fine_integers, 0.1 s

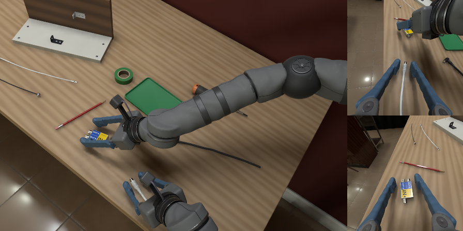R 742 187 35, 76 29 -59, 36 -93 0, 56. L 546 215 33, 75 -16 -64, -20 -98 0, 30. Camera 334 443 796, 30 -50 -81, -76 -64 11
74230,18698,3459,-26139,-4814,-13326,5606,54631,21455,3309,27534,-2814,12842,3025

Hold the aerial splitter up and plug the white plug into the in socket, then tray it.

74314,18635,2762,-26289,-4616,-13342,5606,54758,21283,2610,27527,-2818,12847,3025
